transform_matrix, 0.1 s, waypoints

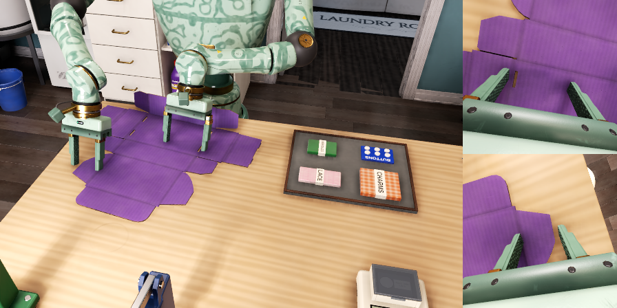R 645 -182 896, 38 -2 -93, -15 -99 -4, 60. L 513 34 897, 35 -6 -93, -16 -99 0, 99. Base. Camera 1378 325 1588, -76 -15 -63, -20 98 1
right matrix: 0.914 -0.152 0.376 0.645 -0.157 -0.987 -0.016 -0.182 0.374 -0.045 -0.926 0.896; gripper: 0.060
left matrix: 0.921 -0.160 0.355 0.513 -0.149 -0.987 -0.058 0.034 0.359 0.001 -0.933 0.897; gripper: 0.099
base: 0.000 0.000 0.000

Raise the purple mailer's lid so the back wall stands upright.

right matrix: 0.915 -0.152 0.374 0.651 -0.158 -0.987 -0.014 -0.171 0.371 -0.046 -0.927 0.895
left matrix: 0.926 -0.161 0.341 0.513 -0.155 -0.987 -0.045 0.034 0.344 -0.011 -0.939 0.883; gripper: 0.100
